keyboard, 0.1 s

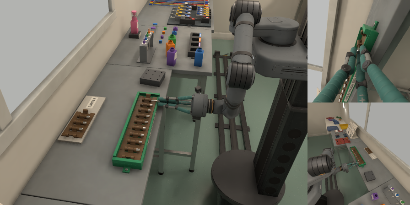R 36 690 952, -99 -1 15, 13 49 86, 10. Base. Camera 721, 0 59 81, 100 0 0

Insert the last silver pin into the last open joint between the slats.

> x10
